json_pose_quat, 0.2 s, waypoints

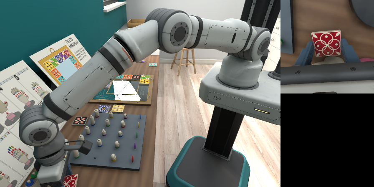R 723 -304 30, 0 0 -100, 72 69 0, 55. Base. Camera 822 42 502, -69 -50 -53, -57 82 -3
{"arm": {"position": [0.723, -0.304, 0.030], "rotation": [0.001, -0.393, -0.920, 0.002], "gripper": 0.055}, "base": [0.000, 0.000, 0.000]}

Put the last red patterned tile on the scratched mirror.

{"arm": {"position": [0.695, -0.302, 0.066], "rotation": [0.001, -0.401, -0.916, 0.002], "gripper": 0.047}, "base": [0.000, 0.000, -0.001]}
